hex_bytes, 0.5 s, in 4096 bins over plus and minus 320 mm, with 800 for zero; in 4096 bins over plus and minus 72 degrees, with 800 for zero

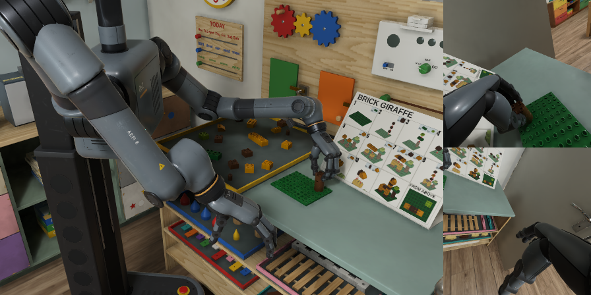R 34 574 672, 0 100 0, 99 0 -12, 96, tips 17 -13 122, 29 106 123, 6 107 125, -18 107 121. L 312 699 1134, -11 99 -13, -62 3 78, 22, tips 16 -26 123, 25 -65 125, 6 -64 124, -14 -43 56. Base. Camera 1464, -1 47 89, 100 1 0

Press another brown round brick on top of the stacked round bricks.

8008008008008008000008008008008008008008008008008008008007F8807849800800800EBB800800800800800800800800800800800800800800800
